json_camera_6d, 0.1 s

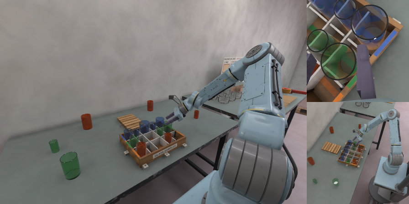R 86 93 802, -79 54 28, 10 -34 94, 58. Base. Camera 476, 1 -94 -35
{"arm": {"position": [0.086, 0.093, 0.802], "rotation": [-0.599, -0.772, -0.214, 0.099, -0.337, 0.936], "gripper": 0.058}, "base": [0.000, 0.000, 0.000]}

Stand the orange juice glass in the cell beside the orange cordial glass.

{"arm": {"position": [0.077, 0.070, 0.825], "rotation": [-0.595, -0.790, -0.146, 0.165, -0.298, 0.940], "gripper": 0.058}, "base": [0.000, 0.000, 0.000]}
